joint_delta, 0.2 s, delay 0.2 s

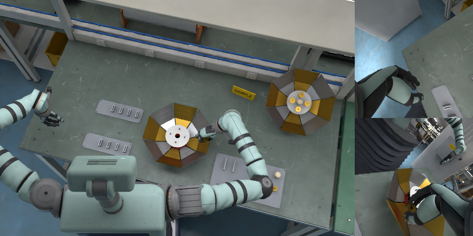R joints 16 67 -17 103 131 -94 -43, 363 -325 161, 0 0 -100, -3 100 0, 18, tips 13 24 104, 20 54 105, 6 56 105. L joints 96 80 -111 104 -97 78 -70, 429 320 217, -1 -59 -80, 15 -80 59, 16, tips 13 -25 105, 20 -54 105, 6 -54 106. Torso joints 335. Base. Camera -234 -222 1718, 41 1 -91, 0 -100 -1

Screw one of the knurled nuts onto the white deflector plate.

R734417295393670188360486t501510497i499496499m500495498 L500502500502500500500501t500500500i500501500m500500500 B500500500
